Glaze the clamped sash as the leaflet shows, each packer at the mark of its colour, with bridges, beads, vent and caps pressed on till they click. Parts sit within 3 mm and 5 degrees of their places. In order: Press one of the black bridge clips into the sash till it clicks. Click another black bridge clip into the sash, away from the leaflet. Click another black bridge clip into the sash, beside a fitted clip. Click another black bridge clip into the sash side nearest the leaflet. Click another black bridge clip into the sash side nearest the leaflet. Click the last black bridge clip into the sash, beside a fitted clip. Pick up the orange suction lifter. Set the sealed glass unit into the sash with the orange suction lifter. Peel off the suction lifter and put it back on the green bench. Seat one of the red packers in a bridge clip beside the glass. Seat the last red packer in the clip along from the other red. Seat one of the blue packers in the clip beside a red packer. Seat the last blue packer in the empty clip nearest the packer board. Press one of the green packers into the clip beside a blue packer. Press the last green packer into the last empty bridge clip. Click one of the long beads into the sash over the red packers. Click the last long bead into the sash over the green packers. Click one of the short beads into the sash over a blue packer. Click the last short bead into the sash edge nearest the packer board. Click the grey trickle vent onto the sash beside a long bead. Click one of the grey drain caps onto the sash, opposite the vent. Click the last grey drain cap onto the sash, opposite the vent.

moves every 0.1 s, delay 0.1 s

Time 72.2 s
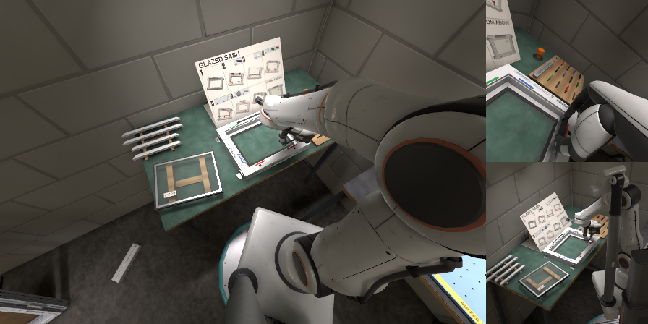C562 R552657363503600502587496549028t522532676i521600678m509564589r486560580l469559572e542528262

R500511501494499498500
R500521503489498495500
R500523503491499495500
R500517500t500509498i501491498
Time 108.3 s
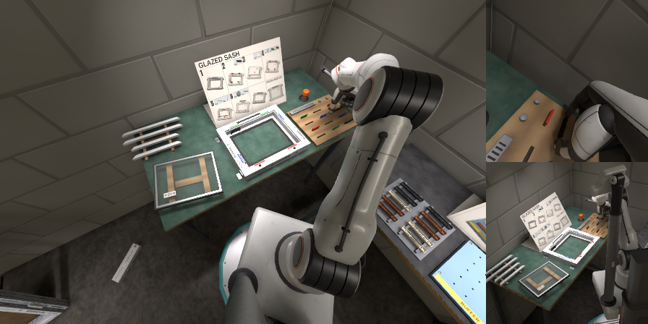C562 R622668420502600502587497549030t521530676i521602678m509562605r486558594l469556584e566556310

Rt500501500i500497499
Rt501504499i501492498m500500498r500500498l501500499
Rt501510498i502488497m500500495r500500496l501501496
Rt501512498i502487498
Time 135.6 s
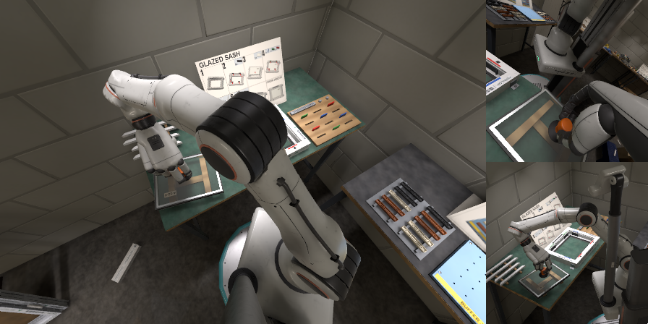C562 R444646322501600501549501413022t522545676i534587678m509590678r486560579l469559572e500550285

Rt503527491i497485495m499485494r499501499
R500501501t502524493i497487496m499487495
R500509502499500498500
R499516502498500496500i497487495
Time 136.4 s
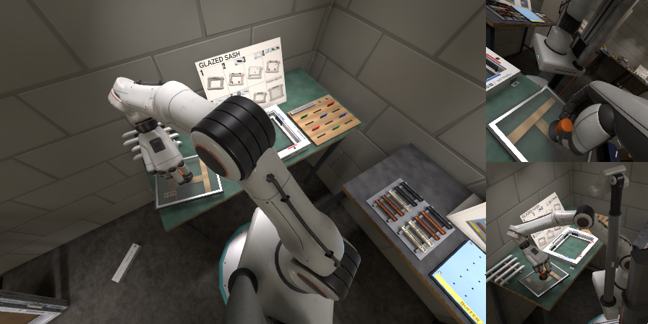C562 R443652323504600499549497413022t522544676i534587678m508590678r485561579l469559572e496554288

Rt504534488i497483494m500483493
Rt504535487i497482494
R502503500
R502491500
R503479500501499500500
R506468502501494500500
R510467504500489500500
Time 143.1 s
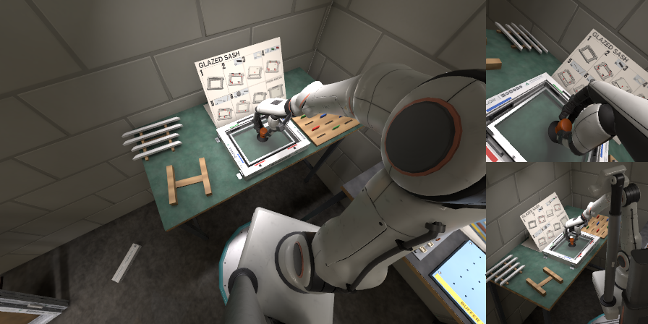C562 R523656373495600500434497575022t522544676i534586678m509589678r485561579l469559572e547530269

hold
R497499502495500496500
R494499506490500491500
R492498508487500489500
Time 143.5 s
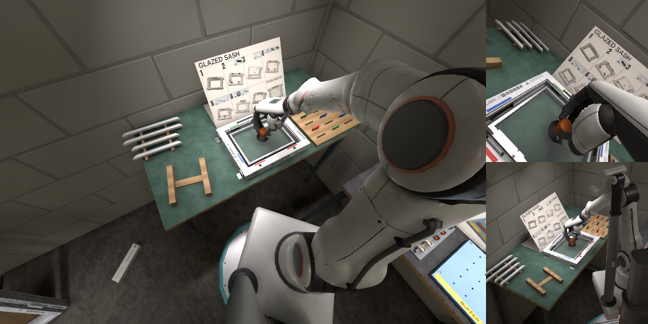C562 R522656374502600493434506575022t521542677i534584677m509588677r485561579l469559572e546531272

R491499509487500488500
R491499510487500487500t505539486i497487495m500487495
R491500510486500487500t505541485i497489496m500490496
R491501510487500487500
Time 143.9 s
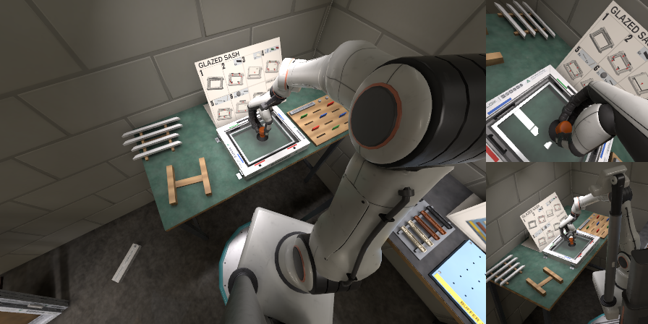C562 R520656377519594473437533571023t521538678i533580675m509583675r485561579l469559572e542535283

R491501510488500488500t504543484m499489495
R493502508491500490500
Rt503538486i498486494m499485493
hold
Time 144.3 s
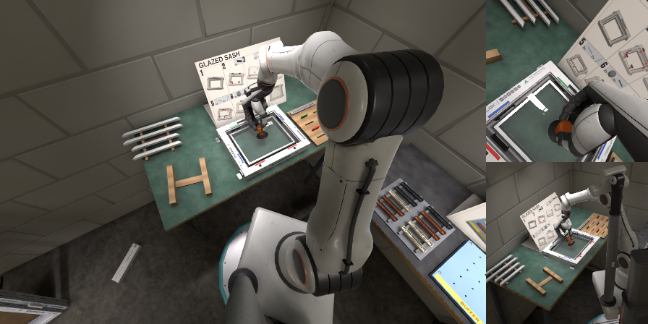C562 R518655379530587461443549565022t522541677i533583676m508586676r485561579l469559572e538539292

hold
hold
R501488499
R504474502501502501500
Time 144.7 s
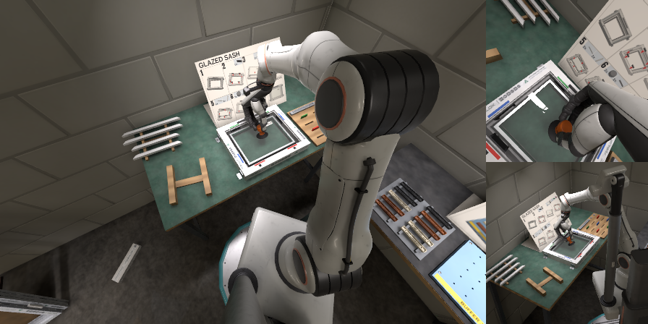C562 R518654379531587461443549565022t522541677i534583676m508587676r485561579l469559572e538539291

R519471516503513503500
R537483531506524504500
R547494540508530504500
R548498543509533503500t503536487i497485494m500483492
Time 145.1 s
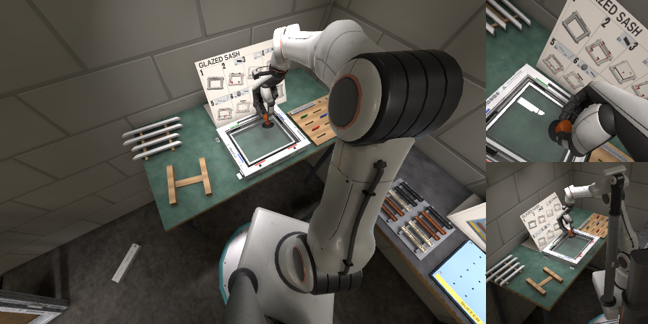C562 R530646391514591462464541584022t522542677i534583676m508587676r485561579l469559572e543539292

R548498543510534502500
R547499542510533500500
R548499543511534498500
R546499542511533497500
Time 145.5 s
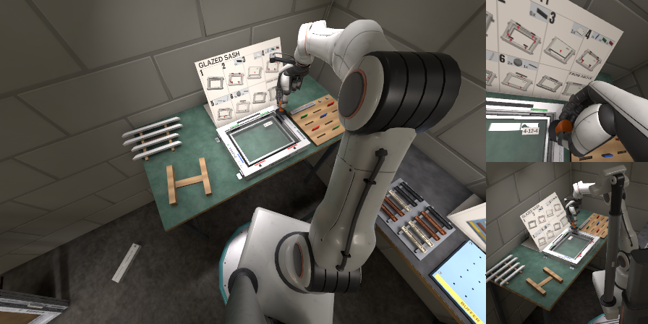C562 R550646411494596472511528595022t522542677i534583676m508587676r485561579l469559572e549543297

R546498542511534496500
R545499543510534494500
R543500543509533493500
R543500542508533492500
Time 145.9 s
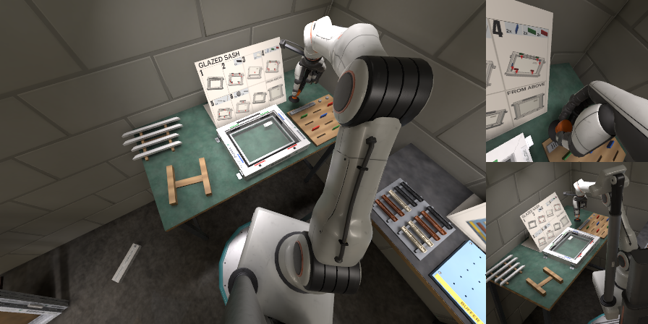C562 R569645431490599489558514580022t522542677i534583676m508587676r485561579l469559572e551551307

R538503538507529492500
R531506532506524492500
R524514525504519493500
R515526515502512495500
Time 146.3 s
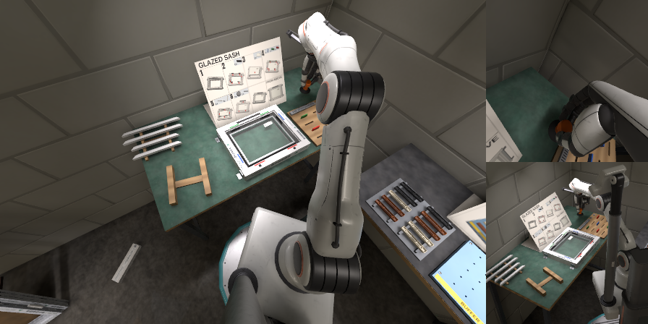C562 R584648446497600499585503553022t522542677i534583676m508587676r485561579l469559572e552567321

R507534507501506497500
R502534502t502535488i497484494m500482491
R500525500501500498500
R500516499
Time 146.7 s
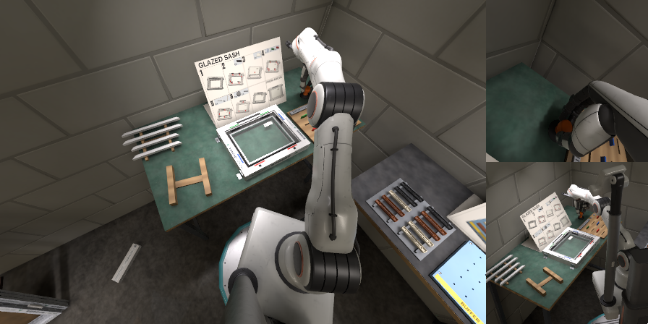C562 R586662448500600500587500549022t522541677i534583676m509587676r485561579l469559572e551575326

R500507499t501518495i498492497m499491496
Rt500501500i499500500m499500500
Rt500499500i500501500m500501500
Rt500499500i500502500m500501500
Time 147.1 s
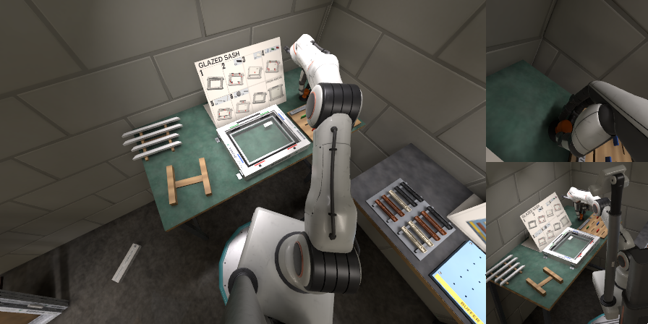C562 R586664448500600500587500549025t522540677i534585677m508588677r485561579l469559572e551575326

Rt500499500i500502500m500502500
R501500498t500498500i500502500m500502500
Rt500492499i500510500m501509500r500498505l501498505
Rt500492500i500516501m501514501
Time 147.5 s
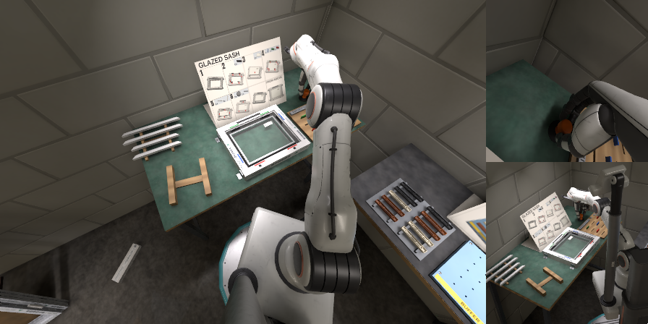C562 R586664448500600500587500549032t522537677i534589677m508592677r485560580l469559573e551575326

Ri499513501m501510501r500498510l501497508
Rt500498500i499506501m500503501r500499507l500499505
R500499499m500499500r500500505l500500504
Rt500501500r500500503l501500502
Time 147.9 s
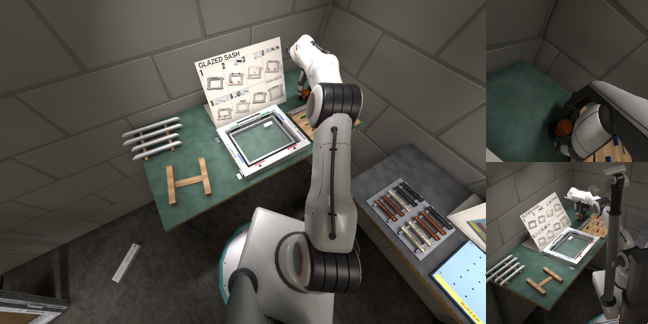C562 R586664448500600500587500549048t521531676i533602678m509601678r486558590l469556581e551575326

R500493499t500495500i500505500m500505500r500500503l501499503
R500482498t500494500i500506500m500506500l501500502
R500475498t500495500r500499502l500500502
R501475499t500493500i500506500m500507500
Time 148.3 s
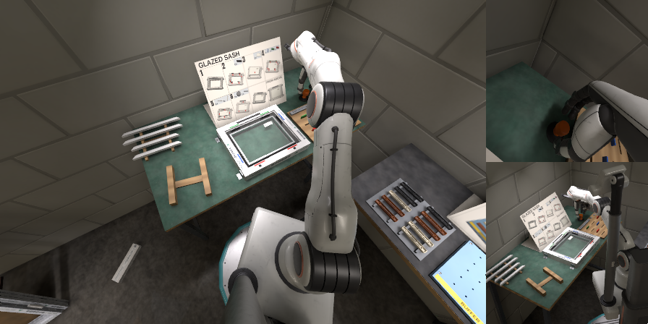C562 R586658448500600501587499549059t521526677i533607678m509607678r486558593l470556584e551573325

R501483499
hold
hold
Ri500501500l501500500
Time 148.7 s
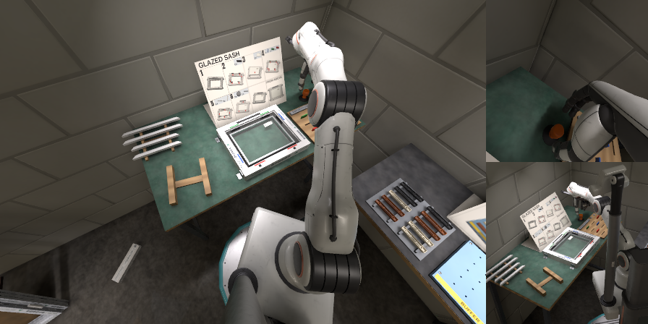C562 R586654448500600500587500549070t521521677i533612678m509612678r486557594l470556584e551572324

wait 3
Rt500496501i499506502m499494497
Rt500485502i496517502m498471482
Rt500473501i493526501m499453455
Rt501475499i492524498m500461442
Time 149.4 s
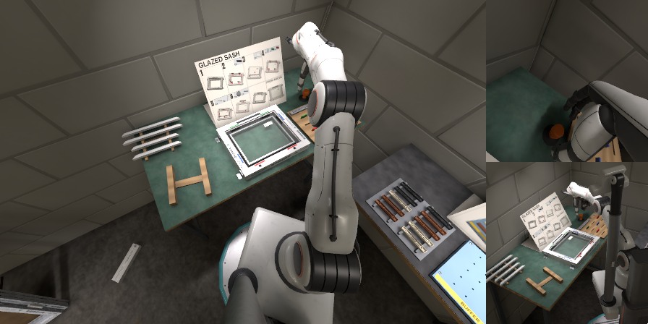C562 R586654448500600500587500549079t521505679i529630680m507581657r486557594l470556584e551572324

Rt500479497i492518496m502480454
Rm501496474
Rm501499488
hold
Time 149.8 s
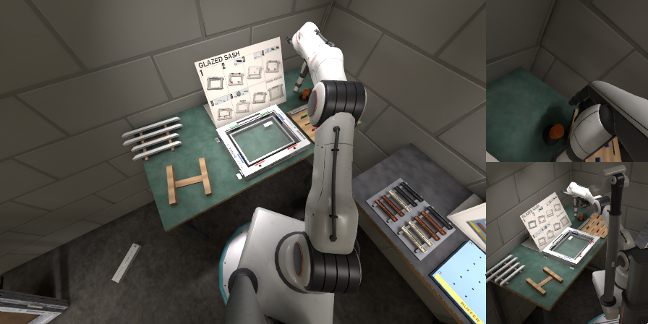C562 R586654448500600500587500549098t521485675i522648677m509562608r486557594l470556584e551572324

Rm500500498
R501498494t500508501i500496501
R501499481t500509502i500491502
R502500467t500511501i500490501
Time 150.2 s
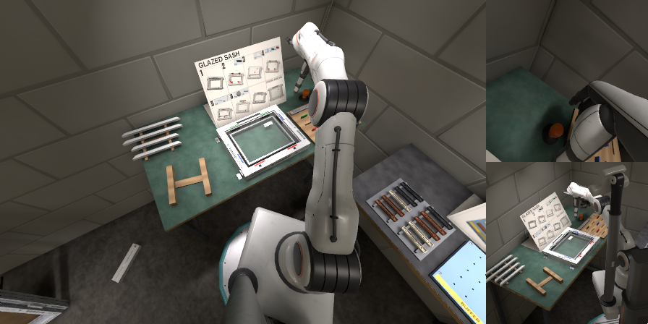C562 R586654444500600500587499549090t521491677i522643678m509562606r486557594l470556584e551568322

R503501456501500499500t500512500i500488500
R503501450t500510500i500489500
R503502446500500499500t500510500i500488500
R503503444500500499500t500511500i500487500
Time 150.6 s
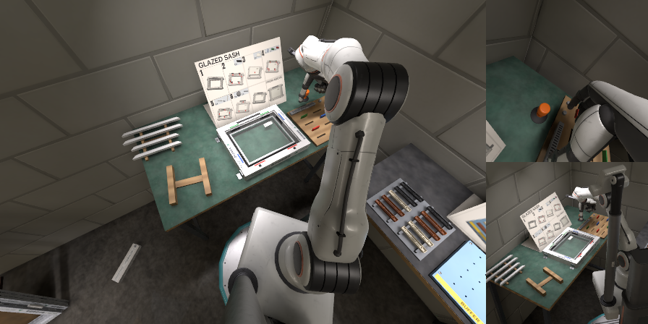C562 R587655424502600503587497549069t521504677i522628678m509562606r486557594l470556584e551550306

R504503442499500498500t500511500i500488500
R504503441499500498500t500510500i500488497
R503506444t500509499i499488489
R503510451499501499500t500509494i501488482
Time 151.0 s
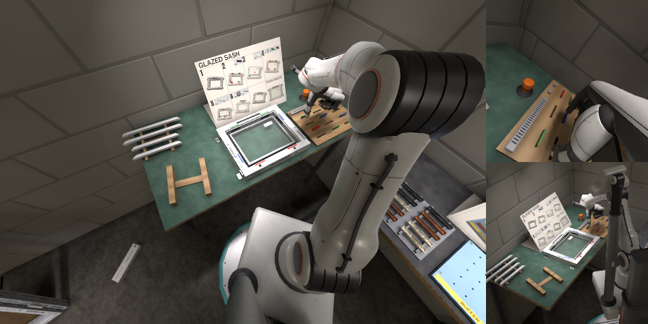C562 R588657400504600504587494550047t521517677i522610674m509562606r486557594l470556584e550538289

R503515465t500509488i502489482
R502519480t501509484i502497491
R501513492t500504491i501497496
R501505497499500500500t501506489i500499499
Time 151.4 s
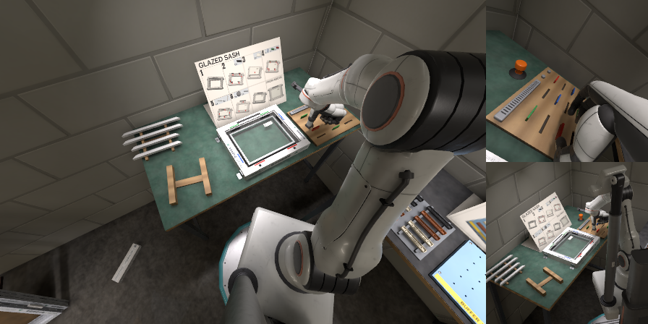C562 R588663389505600503587494549031t522529662i524601657m509562606r486557594l470556584e550536285

Rt500503498
Rt501509496i501494498m500500497r500500497l500500498
R500500500t501501497i500500501m500501500r500500501l500499500
R500506500t500502499i500497500m500500499r500500499l501500500
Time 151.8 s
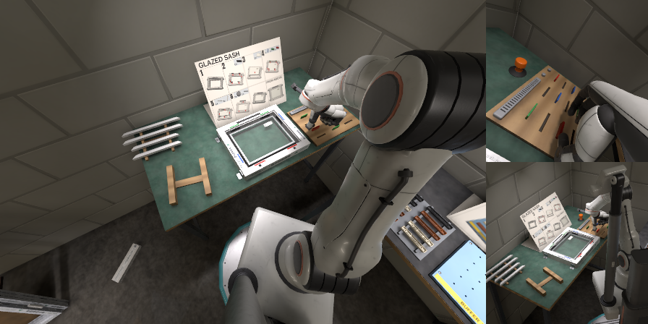C562 R589663389505600503587494549022t523536656i524596655m509562604r486557592l470556583e550536286

R500513499t500496498i499502501m500500502r500500502l501500501
R500515499t500500499m500500501
R501514499i500502500r500500501l500500501
R501508498
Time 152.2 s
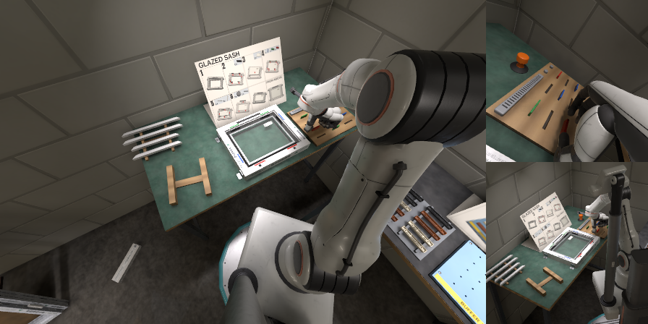C562 R589670389505600503587494549024t523534654i524598656m509562605r486557594l470556584e550538290

R500502498
hold
R500499499
Rt501503500i500498500
Rt501509500i501492500
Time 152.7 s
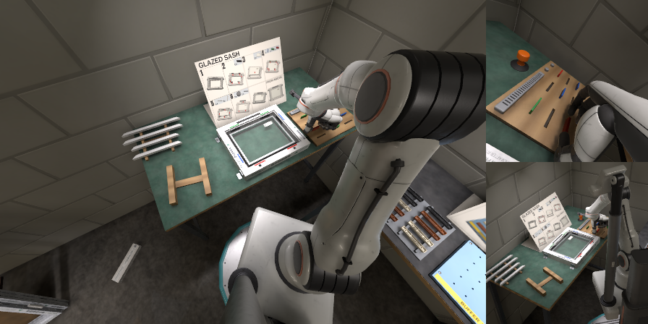C562 R589671389505600503587494549024t523534654i524599656m509562606r486557594l470555585e550538290

Rt500505500i500496500
Ri500498499m500500499r500500499l500500499
Rt500502499i500498499m500500496r500500496l500500497
Rm500499495l501500496
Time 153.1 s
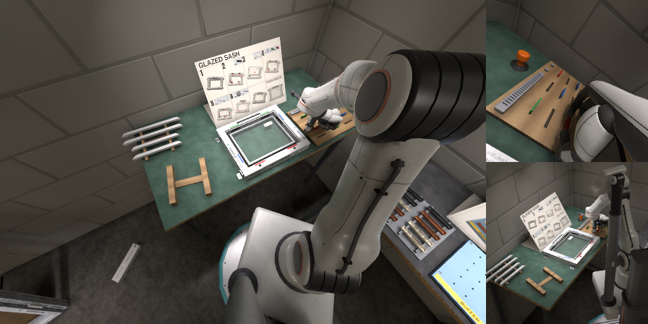C562 R589670389505600503587494549017t524539655i524595656m509562605r486557594l470555584e550538290

Rt501503499i501497499m500500495r500500496l501501496
Rt501505499i501495499m500500495r500500496l501501496
Rt501503499i501497499m500500496r500500496
Ri500497499m500500496r500501496l500501497
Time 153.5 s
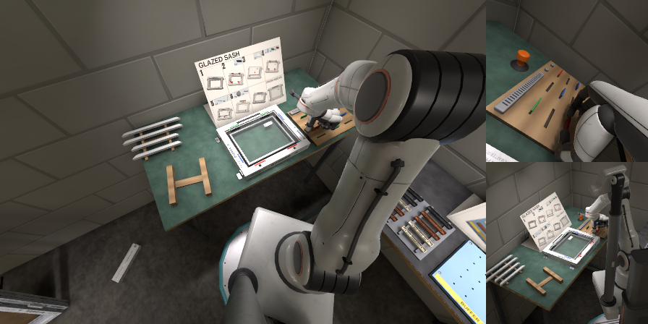C562 R589670389505600503587494549017t524540655i524595656m509562598r486557588l470556579e550538290

R500499499m500500496r500501496l500501497
R500494499t500503499m500501497
R500487499m500501498r500502498l500501498
R500477499
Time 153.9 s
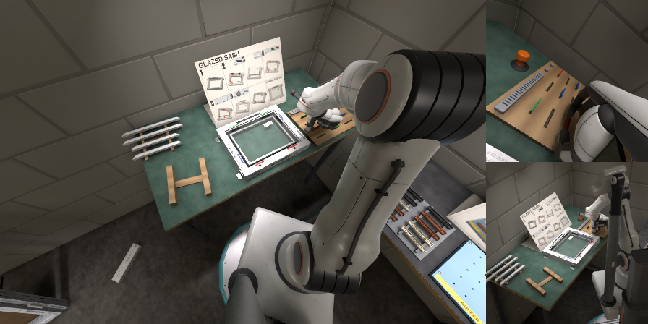C562 R589669389505600503587494549017t524540655i524595656m509562594r486558584l469558576e550537288

R499470498
R490470492499500500500r499501499
R479474486m500500499
R467485479498500499500t500504499i501496499m500500498r499501498l501500499
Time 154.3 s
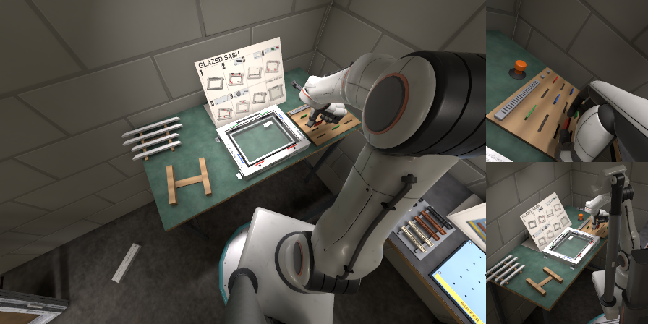C562 R585657387505600503587494549017t524540655i524595656m509563593r486560583l469558575e548533279

R458496473496500498500t500505498i501495498m500501497r500501498
R453500470495500498500t500506498r500501498l500501498
R453501470496500499500i501494498r500501498
R455503471496500500500t500507497i501493497m500500499
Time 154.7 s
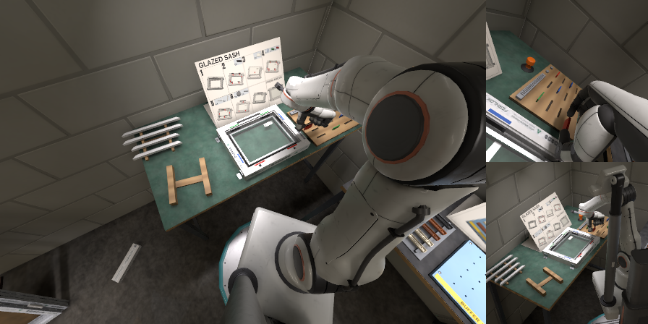C562 R567654376509600499587493549018t524540655i524595656m509564590r486561581l469559573e543530271

R459507474496500500500
R469512480496500500500t500508497
R483515488
R493511494498500501500
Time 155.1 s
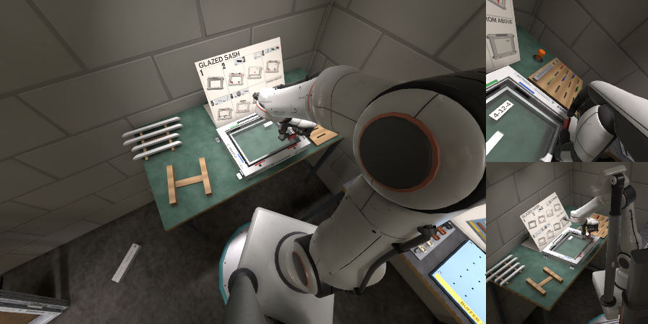C562 R552658366511599495587493549018t524540654i524595656m509564589r486561580l469559573e539530271

hold
R501500499t501506498i501494498
Rt500504499i500496499r500501499
R501500500499500501500t500503499i500497499m500500501r499500500
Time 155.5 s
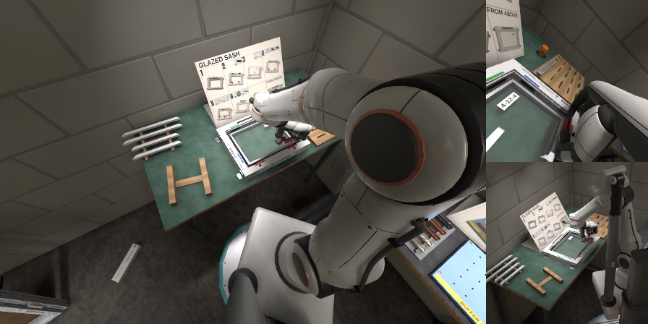C562 R550660365510599494587494549018t524540654i524595656m509564589r486561580l469559573e539531271

R501502499494499501500m500500502r500500501l501499501
R502505498490498502500r500499502l501499502
R504506496491499504500
R505505495495500505500t500504499m500499501
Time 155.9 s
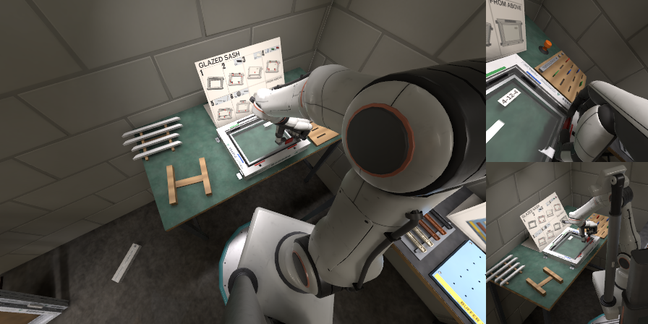C562 R551662365508598485586501551018t524540654i524595657m509564591r486560581l469558574e539532275

R505504495498500504500t500503499
R504502496
R504501498
R504500500
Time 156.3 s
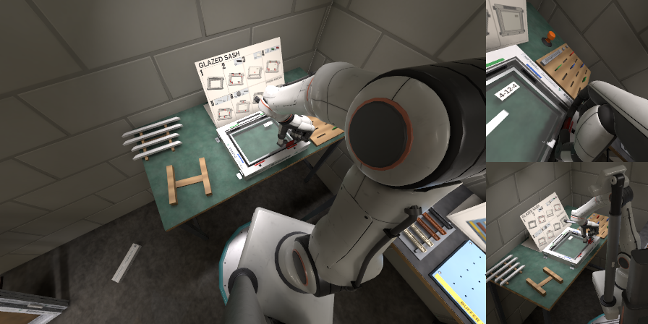C562 R552663363503598481586507551017t524540654i524595657m509563592r486560582l469558574e540531274

R502501499502500497500
R499502498504500493500
R498503497508500494500t501505499i501497499
R499503496511500498500
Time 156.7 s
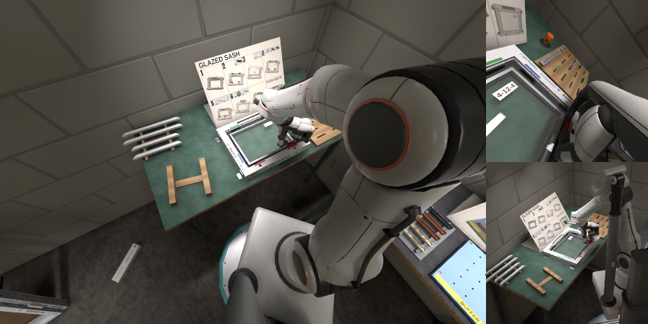C562 R553664363509598485586499551018t524539655i524594656m509563592r486560582l469558574e539531274

R501503495512499502500t500504499
R502503496511499504500t500503499i500498499
R501502497506500504500t500501500i500499500
Rt500499500i500501500
